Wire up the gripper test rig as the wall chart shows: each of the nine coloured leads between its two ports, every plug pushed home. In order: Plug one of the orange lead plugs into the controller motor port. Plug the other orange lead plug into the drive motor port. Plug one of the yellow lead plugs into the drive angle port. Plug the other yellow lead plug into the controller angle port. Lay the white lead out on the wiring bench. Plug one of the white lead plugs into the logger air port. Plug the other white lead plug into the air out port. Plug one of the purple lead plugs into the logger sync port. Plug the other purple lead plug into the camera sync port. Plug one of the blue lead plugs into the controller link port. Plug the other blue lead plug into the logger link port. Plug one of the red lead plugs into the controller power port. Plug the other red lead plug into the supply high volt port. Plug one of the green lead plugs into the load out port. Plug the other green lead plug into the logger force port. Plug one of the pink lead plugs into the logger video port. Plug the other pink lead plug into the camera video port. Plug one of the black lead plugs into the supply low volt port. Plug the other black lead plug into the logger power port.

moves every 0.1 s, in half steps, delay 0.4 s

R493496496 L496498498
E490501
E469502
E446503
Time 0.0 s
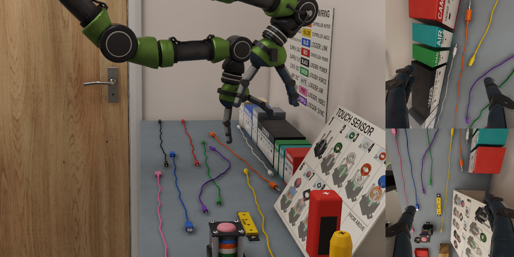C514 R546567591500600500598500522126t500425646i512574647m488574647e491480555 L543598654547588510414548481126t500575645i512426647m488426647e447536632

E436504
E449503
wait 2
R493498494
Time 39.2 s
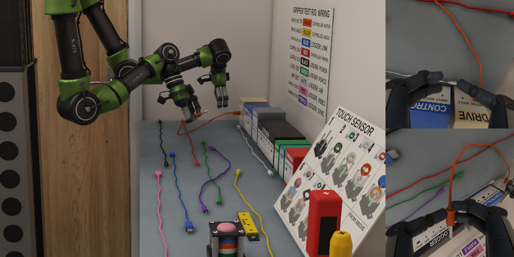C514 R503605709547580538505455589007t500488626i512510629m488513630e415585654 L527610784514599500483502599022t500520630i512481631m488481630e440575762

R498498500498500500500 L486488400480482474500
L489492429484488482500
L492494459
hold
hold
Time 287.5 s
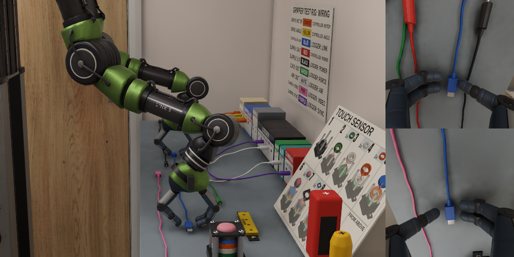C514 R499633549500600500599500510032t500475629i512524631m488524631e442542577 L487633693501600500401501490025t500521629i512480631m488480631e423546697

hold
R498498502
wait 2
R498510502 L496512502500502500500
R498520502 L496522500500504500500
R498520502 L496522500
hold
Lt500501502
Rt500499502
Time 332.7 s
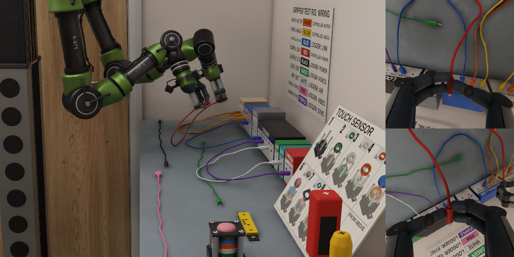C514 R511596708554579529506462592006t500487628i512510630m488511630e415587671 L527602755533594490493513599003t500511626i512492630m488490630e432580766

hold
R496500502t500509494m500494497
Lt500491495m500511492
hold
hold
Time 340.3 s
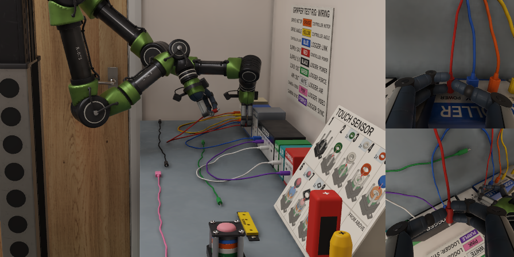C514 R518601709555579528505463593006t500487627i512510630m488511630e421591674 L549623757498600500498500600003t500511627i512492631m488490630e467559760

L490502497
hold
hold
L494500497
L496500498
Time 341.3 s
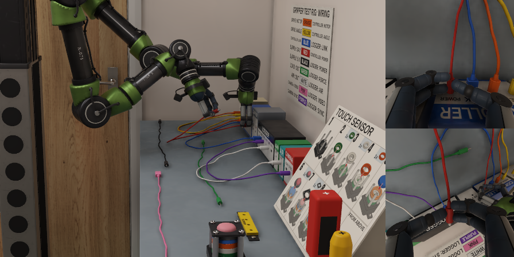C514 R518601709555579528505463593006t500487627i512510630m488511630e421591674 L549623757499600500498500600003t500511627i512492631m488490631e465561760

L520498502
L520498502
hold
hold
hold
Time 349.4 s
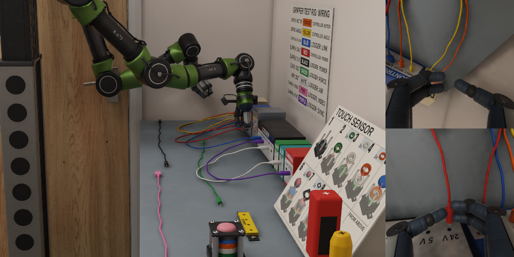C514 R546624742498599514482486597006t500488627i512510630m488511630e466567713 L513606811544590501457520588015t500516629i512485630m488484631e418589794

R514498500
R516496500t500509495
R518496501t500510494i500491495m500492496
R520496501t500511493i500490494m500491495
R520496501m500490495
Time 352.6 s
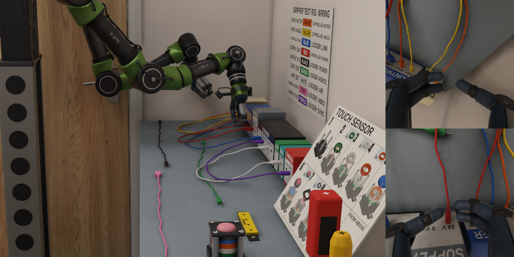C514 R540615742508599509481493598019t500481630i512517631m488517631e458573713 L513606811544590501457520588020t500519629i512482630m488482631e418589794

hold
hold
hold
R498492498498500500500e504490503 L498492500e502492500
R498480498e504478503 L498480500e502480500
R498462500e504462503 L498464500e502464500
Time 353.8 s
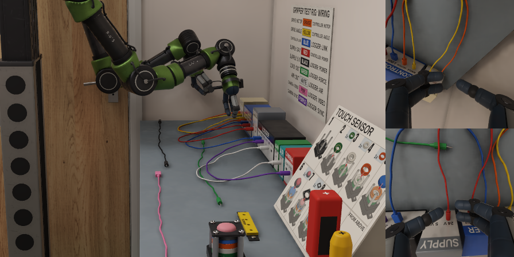C514 R537609742512599507481496598019t500482630i512517631m488517631e454572712 L513601811544590501457520588020t500519629i512482630m488482631e418585794

R498442500e504442501 L498442500e502444500
R498442500e502442500 L498442498e502444500
R496444499e502442500 L498444498e502444500
R496442497e502442500 L498442498e502442500
R498444498e502442500 L498444500e502442500
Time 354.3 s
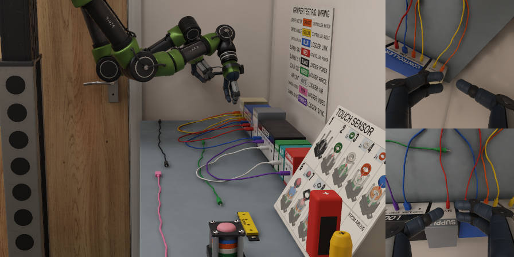C514 R537595741512599507481496598019t500482630i512517631m488517631e454558712 L513588811544590501457520588020t500519629i512482630m488482631e419571794

R498444498e504442501 L496444499e502442500
R498444500e504442501 L496444499e502444500
R498450500e502444500 L498450498e500444500
R498460500e500448500 L498460498e498450500
hold
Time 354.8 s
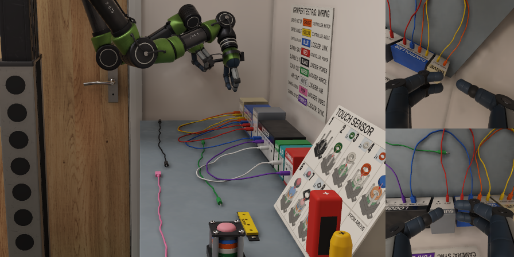C514 R537585742512599507481496598019t500482630i512517631m488517631e454549712 L513577811544590501457520588020t500519629i512482630m488482631e419562794

hold
hold
hold
hold
B500494499
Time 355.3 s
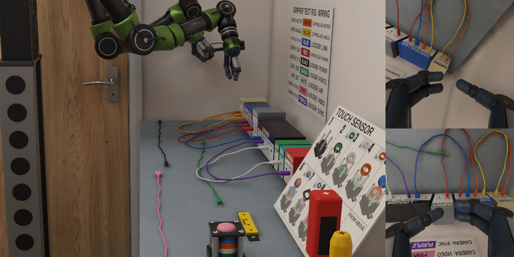C514 R537576742512599507481496598019t500482630i512517631m488517631e454539712 L513569811544590501457520588020t500519629i512482630m488482631e418552794

B500484499
B499473498
B499463497
B498453496
B498445495
B498440494
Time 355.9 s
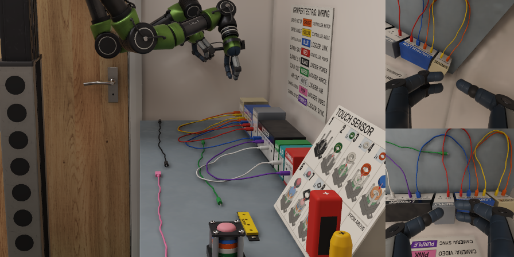C514 R537576739512599506481496598019t500482630i512517631m488517631e455539706 L514569808544590500457521588020t500519629i512482630m488482631e419552788

B499436494
B498434495
B498435495
B498437494
B498441494
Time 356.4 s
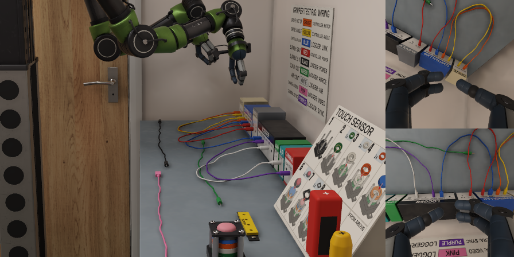C514 R540576710512599507483496598019t500482630i512517631m488517631e456539682 L517568780544590500459520589020t500519629i512482630m488482631e422552765

B498446495
B499454496
B499463497
B499474498
L497500510 B499485499
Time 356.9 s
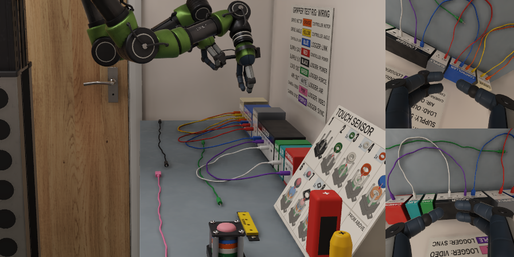C514 R543576673512599506485495599019t500482630i512517631m488517631e459539647 L522568744544590499460520590020t500519629i512482630m488482631e426552730

hold
hold
hold
hold
hold
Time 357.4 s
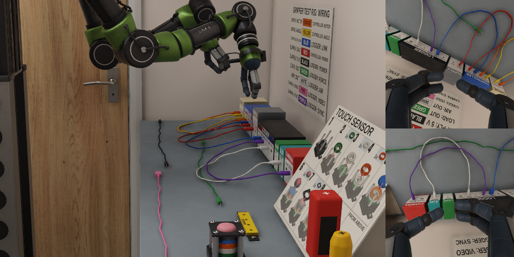C514 R544576653512599507486495599019t500482630i512517631m488517631e460538629 L524568724544590499461520590020t500519629i512482630m488482631e428552712

hold
R495502489502504496500 L495504489498496496500
R491506485507510493500 L489514487495490491500
R485514472511520487500 L482534476487480487500
R478522458516530481500 L474552463480470482500
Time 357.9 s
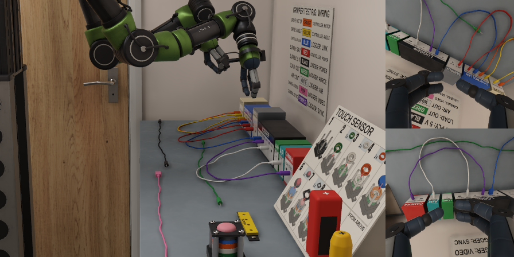C514 R544576655512599506486496599019t500482630i512517631m488517631e460538629 L524568726544590498461521590020t500519629i512482630m488482631e428552712

R472530439520542478500 L467572446472460483500
R467538426524552478500 L462584434465452484500
R462544416526558479500 L459592428463448490500
R461548410528562481500 L459594428460446498500
R461552408528566485500 L459596428459446504500
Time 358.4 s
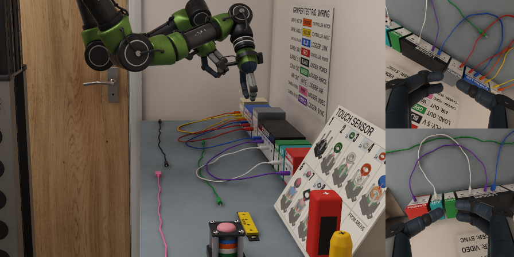C514 R543578651519598510495491599019t500482630i512517631m488517631e456542625 L522573722549587498455528585020t500519629i512482630m488482631e423553712

R459552403525568488500 L459596430461446512500
R457554403525570492500 L461594430462446518500
R458556399524570496500 L463592432464448522500
R458556399524572500500 L466582438470452523500
R458556397522572502500 L469572445474458523500
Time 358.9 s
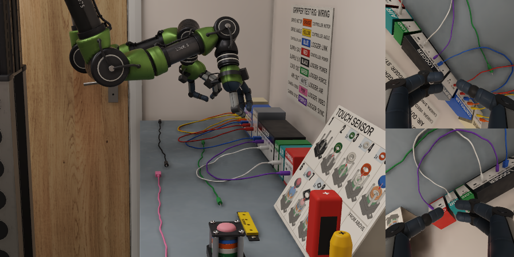C514 R536588633539591515534470589019t500482630i512517631m488517631e439551612 L514592707555583495430550551020t500519629i512482630m488482631e412555712

R456556399522572504500 L476554457480468520500
R456556399519572506500 L483536470486478517500
R458556399519572506500 L489520485
R459554403519572508500
R463550412517566508500 L496502498498498502500
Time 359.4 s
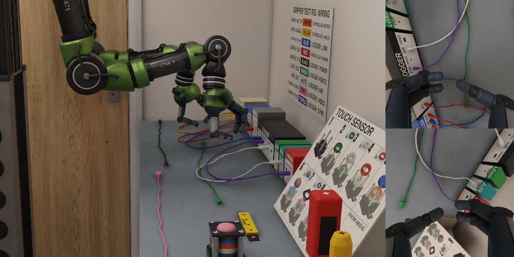C514 R529598615547588510567458561019t500482630i512517631m488517631e431554606 L508608695546589494413546517020t500519629i512482630m488482631e413555711

R468542422513558509500
R474532441509544509500
R482520458505530507500
R488510477504518504500
hold
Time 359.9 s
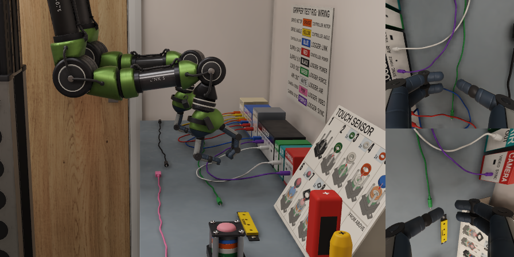C514 R521609595545589499588456516019t500482630i512517631m488517631e425554603 L506614691540591493409540505020t500519629i512482630m488482631e415554711

R496500498
hold
hold
hold
L498500502
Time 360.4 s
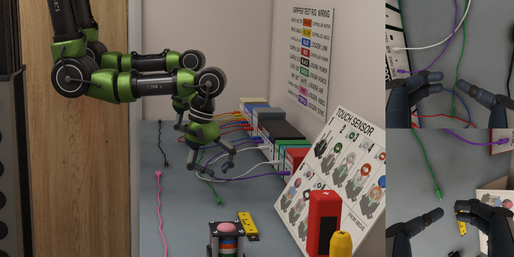C514 R518614587540591494591459494019t500482630i512517631m488517631e426554601 L506613691540591493409540505020t500519629i512482630m488482631e415554711

R500498502
L498500504
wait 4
R498510504500496504500t500496500i500505500m500504500
R499526506497490510500
R501548512498482520500
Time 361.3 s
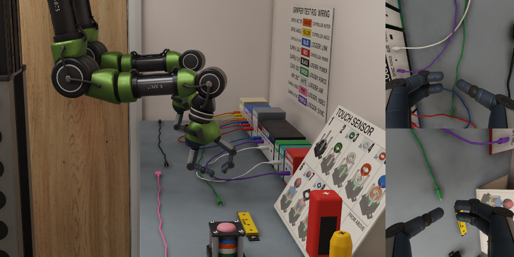C514 R518614587540591494591460494019t500482630i512517631m488517631e426554601 L506614691540591493409540505020t500519629i512482630m488482631e415554711

R503564514497478528500
R503570514500478536500
R503566512500480542500
R503554508502486542500
R502542504502492540500
R500528502503498532500
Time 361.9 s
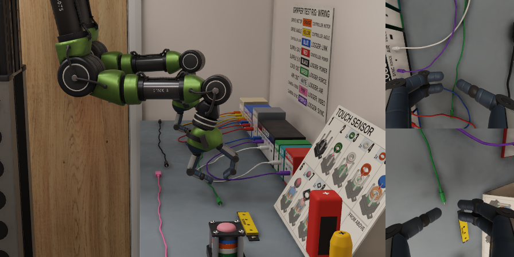C514 R518622589530595496595470503027t500478630i512522631m488521631e434553601 L506614691540591493409540505020t500519629i512482630m488482631e415554711

R498516502502500522500
R498506502501500512500
hold
hold
R498498500
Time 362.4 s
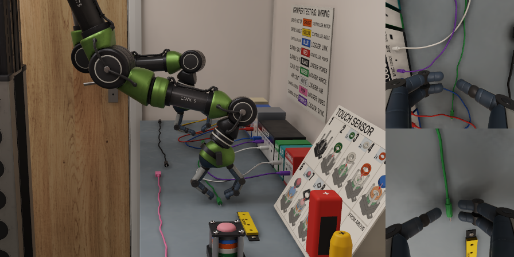C514 R518632590506600499599494510027t500478630i512522631m488521631e451547600 L506614691540591493409540505020t500519629i512482630m488482631e415554711

hold
hold
R498514500t500505500i500495500m500494500
R498526500
R496524500t500505500i500495500
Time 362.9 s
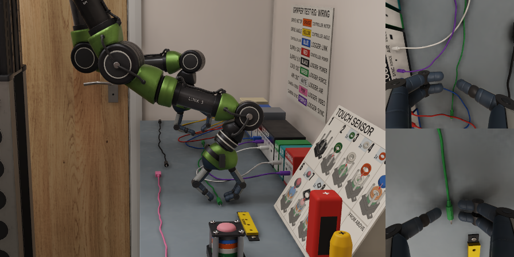C514 R518633590500600500599500510027t500478630i512522631m488521631e455545599 L506614691540591493409540505020t500519629i512482630m488482631e415554711

R498516500t500504501i500495500m500494500
Ri500495500m500495500 L500500500
Rt500503502i500495500m500495500
Rt500503502i500495500m500495500
Rt500497502i500496500m500501500
Rt500498502i500500501m500500501
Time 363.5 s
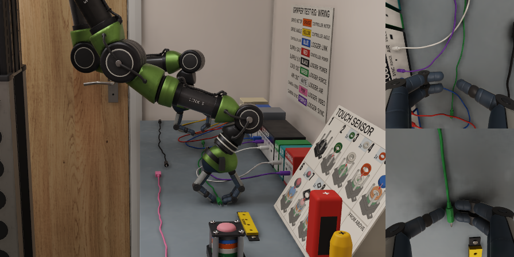C514 R518634590500600499599500510013t500485628i512515630m488514631e457544599 L506613692540591492409540505020t500519629i512482630m488482631e415554711

Rt500503499i500497498m500497498
Rt500508496i500494497m500493497
Rt500512494i500491495m500490495
Ri500492496
R494508499500500498500t500510495 L504498500
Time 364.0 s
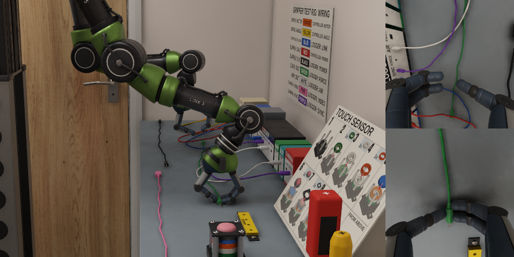C514 R519635590501600499599499510008t500486627i512511630m488511630e457544599 L506614692540591492409540505020t500519629i512482630m488482631e415554711

R494504499501500494500 L510498501
R494496499499500488500 L518498502
R494488499498500482500 L520500502
R492476495496500476500 L520498504
R487464489497500472500 L516498504
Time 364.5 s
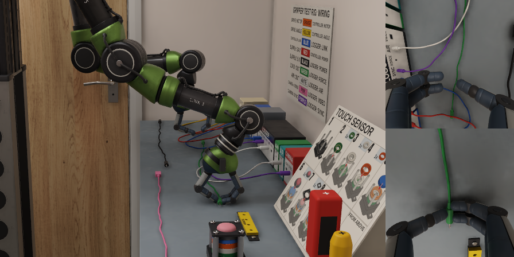C514 R519635590501600499599499510005t500489626i512510628m488510629e456545599 L506614692540591492409540505020t500519629i512482630m488482631e415554711

R481458474497502474500 L510498503
R472458459496502478500
R466464440496506483500
R461470424495508489500
R457478411494510495500
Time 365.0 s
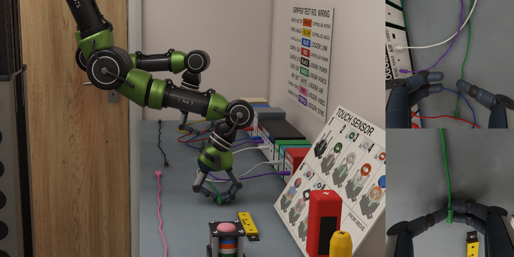C514 R518631589515599498598485510005t500489626i512510629m488510629e442551600 L510614692540591493409540505020t500519629i512482630m488482631e419554710

R454484403494512499500
R450488400496512502500 L498500502
R450488398496514502500
R448490398496514502500
R450490400496514502500
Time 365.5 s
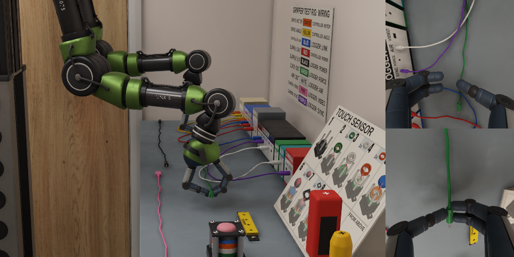C514 R511625575524597494597476506005t500489626i512510629m488510629e431553599 L511614692540591493409540505020t500519629i512482630m488482631e419554710

R453490407496512502500
R458492417496510502500
R468492434496508502500
R476494455498506502500
R484496474
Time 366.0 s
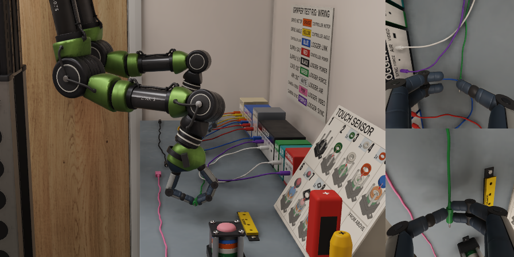C514 R503623557523597491597477499005t500489626i512510629m488510629e429554596 L511614692540591493409540505020t500519629i512482630m488482631e419554710

hold
hold
hold
hold
L498510496502498504500t500503500i500497500m500496500
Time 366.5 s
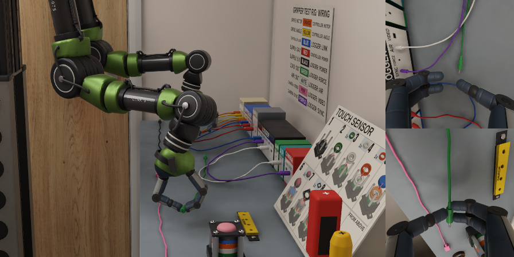C514 R496622544521597488597478494005t500489626i512510629m488510629e428554594 L511614692540591493409540505020t500519629i512482630m488482631e419554710

L499522492503498510500
L502544482504496522500
L502562476503494532500
L505572474504492541500
L504570478506494543500
L503556486506496541500
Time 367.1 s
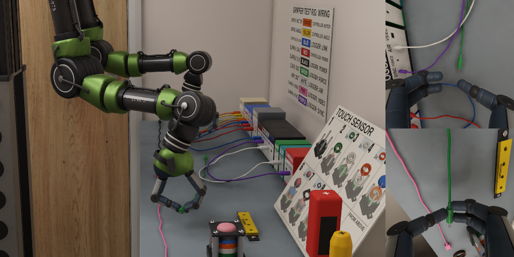C514 R496622543521597488597478494005t500489626i512510629m488510629e428554594 L511615692538592493408539505025t500521629i512480630m488480631e421553710

L501542492506498537500
L498528498505498529500
L498516500502500518500
L498508502501500510500
hold
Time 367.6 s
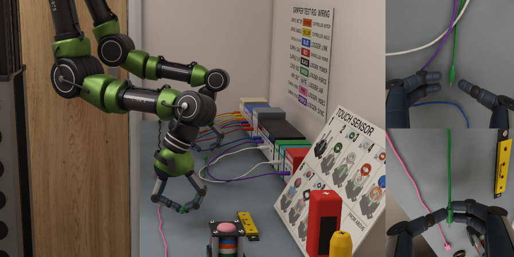C514 R496622543521597488597478494005t500489626i512510629m488510629e428554594 L512628687514599498401514502027t500522629i512479630m488478631e439547705

hold
hold
hold
L496500498t500496500i500504500m500505500
L497504494t500495500i500505500
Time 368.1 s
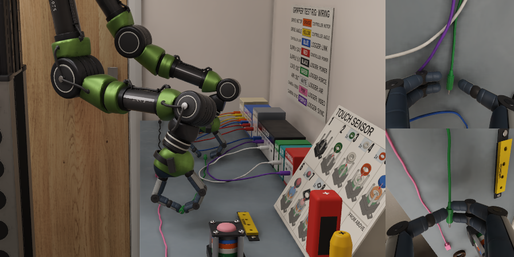C514 R496622543521597488597478494005t500489626i512510629m488510629e428554594 L511633687500600500400500501027t500522629i512479630m488478631e452541703

L497514494m500505500
L498524498t500495500i500505500m500505500
L498522500t500495500i500505500m500505500
Li500505500m500505500
Lt500497501i500505500m500505500
Lt500502502i500504501m500500501
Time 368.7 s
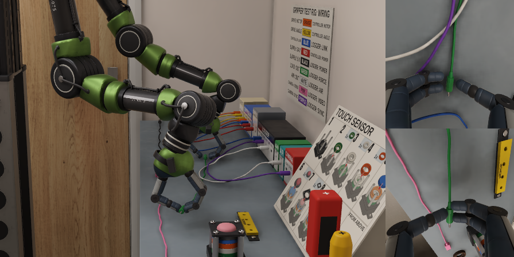C514 R496622543521597488597478494005t500489626i512510629m488510629e428554594 L511633686500600500400500501018t500518629i512483630m488483631e452540702

Li500501501
Lt500497500i500503499m500503499
Lt500492496i500506497m500507497
Lt500488493i500509495m500510495
hold
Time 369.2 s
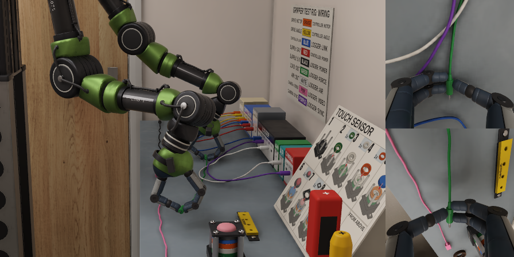C514 R496622543521597488597478494005t500489626i512510629m488510629e428553594 L512635686500600500400500501008t500513627i512489630m488488630e455538702

Lt500490495
hold
R500492502497500494500 L494506503500500498500
R502484502493502489500 L494504503499500494500
R508468505490502483500 L494496503497500486500
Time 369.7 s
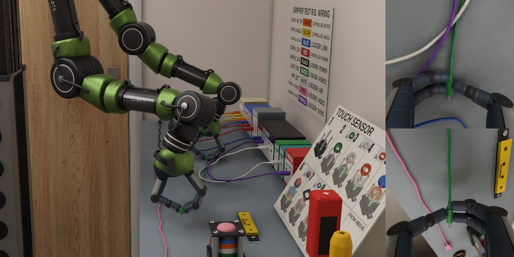C514 R496622543521597488597478494005t500489626i512510629m488510629e428554594 L512635686501600500400501501004t500511626i512491628m488489628e455538702

R519448506488502479500 L494486503494500477500
R537430510488498477500 L492466501493500469500
R553416513490494479500 L488444501492500463500
R556406520488486481500 L478418500492500459500
R548400527485474484500 L466398499490500457500
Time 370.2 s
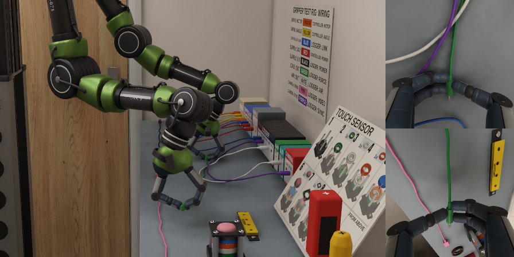C514 R497620543527595484596472494005t500489626i512510629m488510629e426554595 L512635686505600500400505501004t500511626i512490629m488489629e451541702

R526398541481460488500 L452388497490500459500
R505400555477450490500 L438384494490504461500
R498410578477444494500 L429390489491510465500
R504422601478440496500 L428394481495518465500
R519440627484438498500 L438396476500530464500
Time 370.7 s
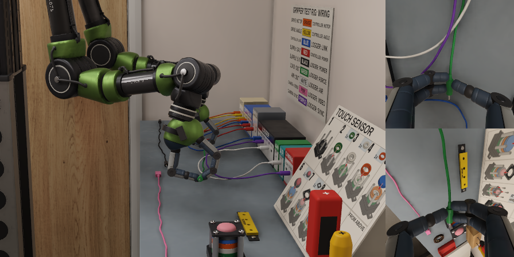C514 R508600547542589479591459509005t500489626i512510629m488510629e423555598 L508619685533594493406533500004t500511627i512490629m488489630e423553708

R534454644488438499500 L454396473506538464500
R543464655492436501500 L476404483514546465500
R546468661492436501500 L496412498521550468500
R548468662492436501500 L514426520531552473500
R546468663492436499500 L528434539538554478500
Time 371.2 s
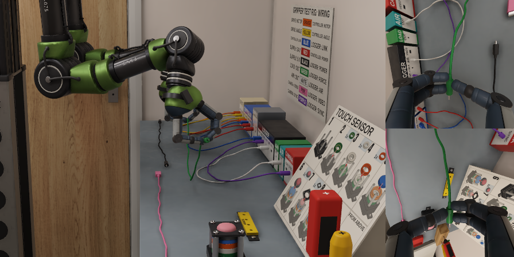C514 R510586565551585485580460545005t500489626i512510629m488510629e416555602 L497600682551585486416553509004t500511627i512490629m488489630e404555713

R546466663490438501500 L539434554546554483500
R548466666490438503500 L544428561548554485500
R548468666487438505500 L546422563550554487500
R550468666487436507500 L546420563551552489500
R550466666485436511500 L543424557547548493500
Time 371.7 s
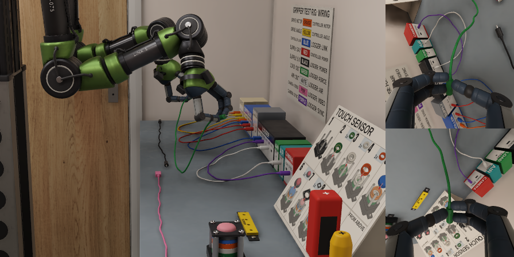C514 R519580597553585502553465577005t500489626i512510629m488510629e418555603 L499584684561577479437563546004t500511627i512490629m488489630e398555715

R548466662483438512500 L535434550543542496500
R543468649482444514500 L526452537532532501500
R537472632482450516500 L517468526524522502500
R528476601486462515500 L509482515
R519482568489474511500 L501490506508504501500t500491495i500508496m500510495
